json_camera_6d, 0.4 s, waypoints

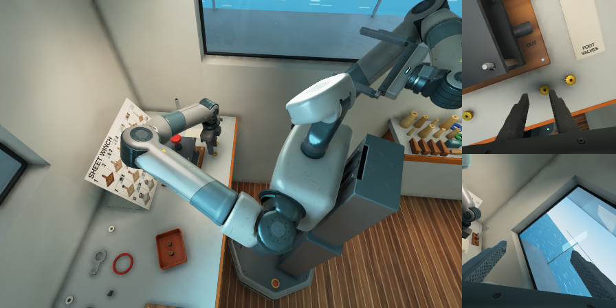R 346 -287 655, -71 -53 46, 48 -85 -23, 128. L -89 -27 1103, 1 58 82, 29 -78 55, 41. Base. Camera 1783, 0 -57 -82
{"right": {"position": [0.346, -0.287, 0.655], "rotation": [-0.511, -0.058, -0.857, 0.479, -0.848, -0.228], "gripper": 0.128}, "left": {"position": [-0.089, -0.027, 1.103], "rotation": [-0.958, -0.230, 0.170, 0.286, -0.784, 0.551], "gripper": 0.041}, "base": [0.000, 0.000, 0.000]}

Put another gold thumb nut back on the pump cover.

{"right": {"position": [0.346, -0.287, 0.654], "rotation": [-0.511, -0.057, -0.858, 0.479, -0.847, -0.229], "gripper": 0.128}, "left": {"position": [-0.083, -0.020, 1.137], "rotation": [-0.996, -0.075, 0.057, 0.094, -0.818, 0.567], "gripper": 0.041}, "base": [0.000, 0.000, 0.000]}
